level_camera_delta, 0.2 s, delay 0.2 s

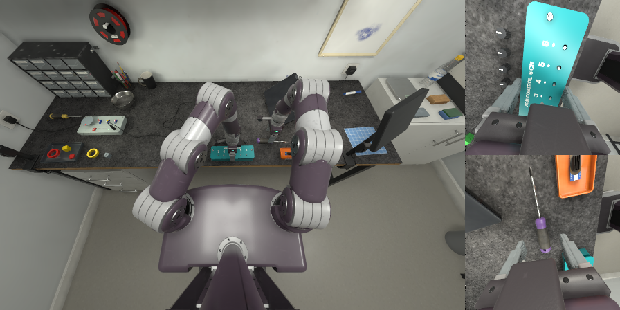R 221 772 502, -5 100 0, 0 0 -100, 71. L -1 806 412, 0 100 1, 1 1 -100, 83. Base. Head 0 64. Camera 855, 0 90 43, 100 0 0

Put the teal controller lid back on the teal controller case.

R500500500 L500503501500500500490 B500500500
